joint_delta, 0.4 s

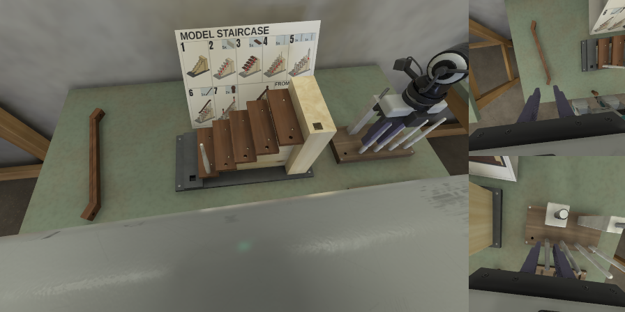R joints 90 76 -114 96 -93 66 23, 405 -456 817, 0 0 -100, -3 -100 0, 32. L joints 102 74 -80 109 -80 109 37, 390 380 1078, 1 0 -100, 0 -100 0, 35. Torso joints 386. Base. Head -8 62. Camera 134 -9 1335, 47 -6 -88, -14 -99 0

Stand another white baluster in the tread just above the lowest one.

R500499500500500500500468 E500500
